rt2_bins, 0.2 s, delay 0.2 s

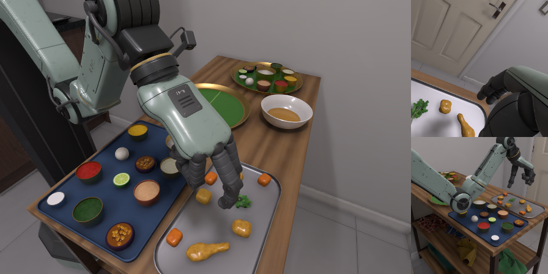R 721 17 168, 0 0 -100, 100 -9 0, 108, tips 20 -9 148, 30 116 150, 8 121 150, -14 49 80. Base. Camera 874 -172 456, -46 60 -65, 77 63 4

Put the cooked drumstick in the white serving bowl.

0 133 117 111 127 128 105 73 128 130 128 128 122 128 128 123 128 128 128 128 128 128 128
